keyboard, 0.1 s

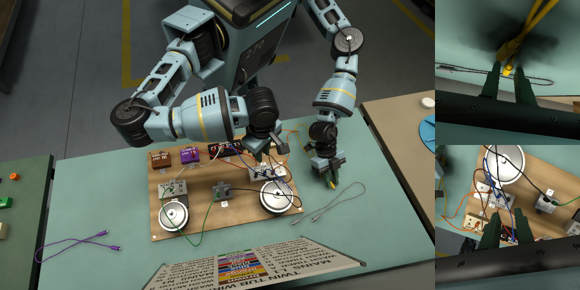R 102 680 334, 11 99 -10, -71 0 -70, 23. L 385 912 324, 27 74 -62, 92 0 40, 23. Base. Camera 916, -4 88 48, 100 5 0

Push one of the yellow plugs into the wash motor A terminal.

L> x23
